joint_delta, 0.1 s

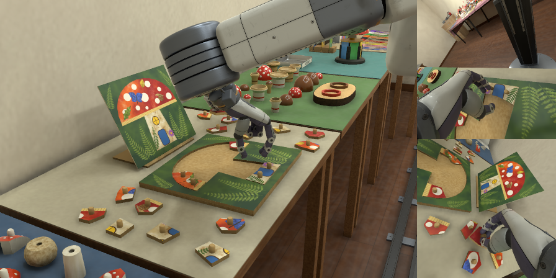R joints 52 46 -63 69 94 -52 -50, 620 -275 72, 1 0 -100, 53 85 0, 4, tips 15 36 124, 24 55 125, 6 55 125, -10 41 61, -22 41 55. L joints 67 23 -97 88 108 -66 -85, 401 2 64, 0 -1 -100, 77 64 -1, 33, tips 15 -23 125, 24 -71 125, 6 -71 126, -10 -40 65, -22 -40 58. Torso joints 777. Base. Camera 82 882 483, 41 -83 -38, -90 -44 -2

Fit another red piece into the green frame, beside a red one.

R495497503514568386303496t501504499i499497499m500498500r500500500l500500500 L501578524492515553567501t500500500i500500500m500500500r500500501l501501501 B500500500
